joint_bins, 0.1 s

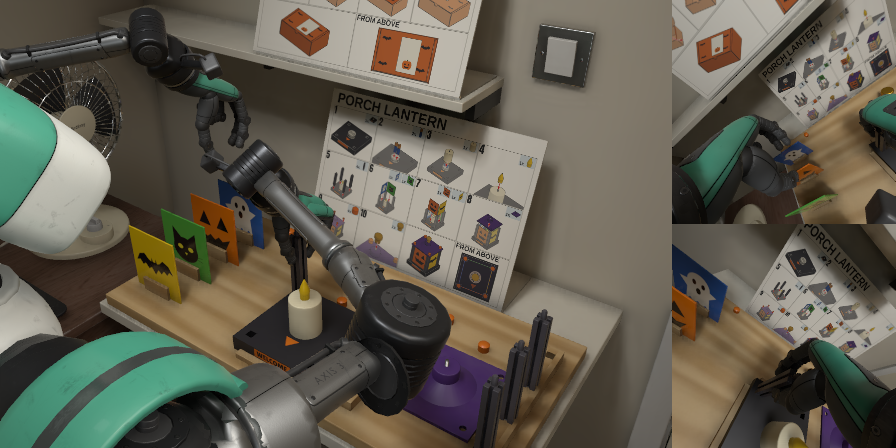R joints 85 11 -76 86 -138 88 -110, 565 70 965, 1 1 -100, 100 -1 1, 16, tips 15 30 124, 24 60 126, 6 61 125, -10 43 56, -22 42 51. L joints 127 55 -104 100 83 -71 45, 574 228 1106, 0 1 -100, -100 2 0, 40, tips 15 -19 124, 24 -74 125, 7 -74 125, -10 -41 66, -21 -39 59. Torso joints 241. Base. Camera -119 -508 1556, 69 51 -52, 59 -81 0

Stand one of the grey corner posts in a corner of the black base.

128 128 128 128 128 128 128 3 127 124 129 128 130 129 128 129 129 128 128 128 128 128 128 129 128 129 127 129 127 127 106 128 128 128 128 128 128 128 128 128 128 128 128 128 128 128 128 128 128 128
